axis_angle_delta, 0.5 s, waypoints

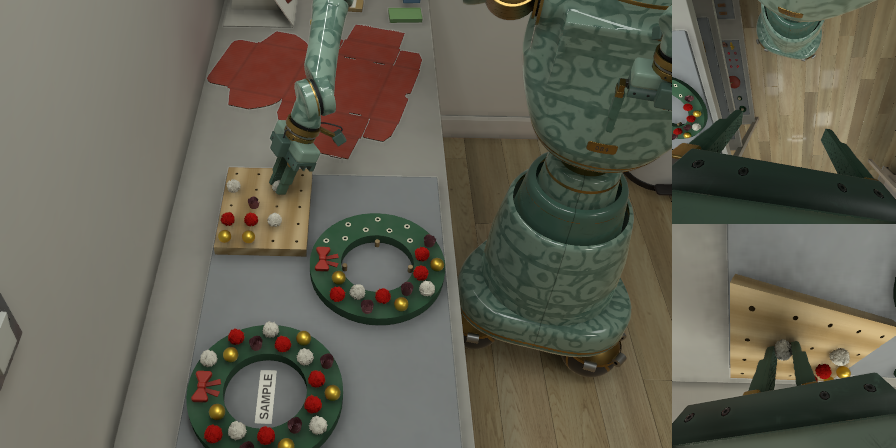R 396 -621 51, 30 -30 -90, 71 71 0, 22. L 348 28 312, 0 0 -100, 0 100 0, 110. Base. Camera 1392 -209 1105, -65 -19 -74, -28 96 0

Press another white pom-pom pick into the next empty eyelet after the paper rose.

right position: 0.0 0.0 1.4; gripper: 1.4
left position: 0.0 0.0 0.0
base: 0.0 0.0 0.0
